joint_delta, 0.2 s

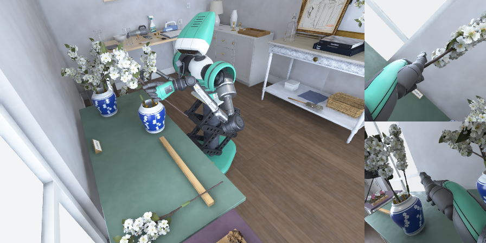R joints -1 23 49 126 112 -86 11, 360 -287 1006, 2 92 -39, 93 12 35, 0, tips 64 96 79, 23 64 95, 5 66 100, -12 62 95, -30 56 82. L joints 40 51 2 136 52 -65 114, 520 170 1169, 50 -86 -13, -85 -51 11, 0, tips 54 -100 78, 23 -50 73, 5 -48 61, -12 -45 60, -30 -48 62. Torso joints 183. Base. Camera 786 1019 1591, -37 -71 -60, -85 52 -9

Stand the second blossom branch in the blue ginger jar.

R500500501500500500500500t500500500i500500500m500500500r500500500l500500500 L532447482500531574476500t500500500i500500498m500499498r500500498l500500500 B500500500
